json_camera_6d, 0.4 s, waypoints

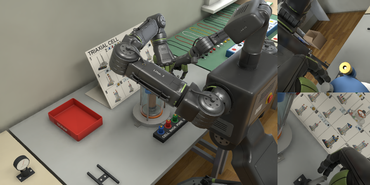R 194 -74 1496, -1 79 61, -92 -24 30, 21, tips 15 29 124, 24 65 126, 7 65 125, -10 40 66, -22 39 59. L 88 -66 1263, -3 80 60, -36 -57 74, 18, tips 15 -30 125, 24 -60 125, 6 -64 125, -10 -42 56, -22 -42 51. Base. Camera 965, 1 -79 -62
{"right": {"position": [0.194, -0.074, 1.496], "rotation": [-0.385, 0.565, -0.730, -0.923, -0.242, 0.300], "gripper": 0.021, "thumb": [0.015, 0.029, 0.124], "index": [0.024, 0.065, 0.126], "middle": [0.007, 0.065, 0.125], "ring": [-0.010, 0.040, 0.066], "little": [-0.022, 0.039, 0.059]}, "left": {"position": [0.088, -0.066, 1.263], "rotation": [-0.931, 0.198, -0.307, -0.364, -0.569, 0.737], "gripper": 0.018, "thumb": [0.015, -0.030, 0.125], "index": [0.024, -0.060, 0.125], "middle": [0.006, -0.064, 0.125], "ring": [-0.010, -0.042, 0.056], "little": [-0.022, -0.042, 0.051]}, "base": [0.000, 0.000, 0.000]}

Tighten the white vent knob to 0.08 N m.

{"right": {"position": [0.195, -0.074, 1.496], "rotation": [-0.388, 0.568, -0.726, -0.922, -0.242, 0.303], "gripper": 0.020, "thumb": [0.015, 0.029, 0.124], "index": [0.024, 0.065, 0.125], "middle": [0.007, 0.065, 0.125], "ring": [-0.010, 0.040, 0.066], "little": [-0.021, 0.039, 0.060]}, "left": {"position": [0.090, -0.067, 1.264], "rotation": [-0.758, 0.378, -0.531, -0.651, -0.472, 0.594], "gripper": 0.025, "thumb": [0.015, -0.027, 0.124], "index": [0.024, -0.064, 0.125], "middle": [0.007, -0.069, 0.125], "ring": [-0.010, -0.042, 0.056], "little": [-0.022, -0.042, 0.051]}, "base": [0.000, 0.000, 0.000]}
